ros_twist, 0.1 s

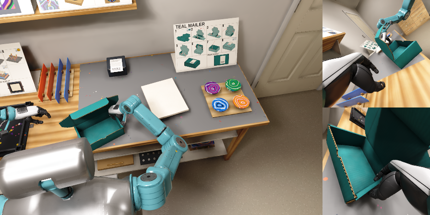R 562 -110 853, 0 2 -100, 62 79 2, 17, tips 14 24 124, 15 69 126, 7 43 74. L 569 239 938, 13 -31 -94, -34 88 -34, 18, tips 15 -23 124, 16 -70 125, 7 -44 74. Base. Camera -116 -246 1887, 57 -9 -82, -16 -99 0

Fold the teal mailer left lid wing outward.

right_twist: {linear: {x: -0.003, y: -0.012, z: 0.004}, angular: {x: 0.00, y: 0.00, z: -0.65}}
right_gripper: {position: 0.016}
right_thumb: {thumb_x: 0.000, thumb_y: 0.000, thumb_z: 0.000}
right_index: {index_x: 0.000, index_y: 0.000, index_z: 0.000}
right_middle: {middle_x: 0.000, middle_y: 0.000, middle_z: 0.000}
left_twist: {linear: {x: 0.000, y: 0.000, z: 0.000}, angular: {x: 0.00, y: 0.00, z: 0.00}}
left_gripper: {position: 0.019}
left_thumb: {thumb_x: 0.000, thumb_y: 0.000, thumb_z: 0.000}
left_index: {index_x: 0.000, index_y: 0.000, index_z: 0.000}
left_middle: {middle_x: 0.000, middle_y: 0.000, middle_z: 0.000}
cmd_vel: {linear: {x: 0.000, y: 0.000}, angular: {z: 0.00}}
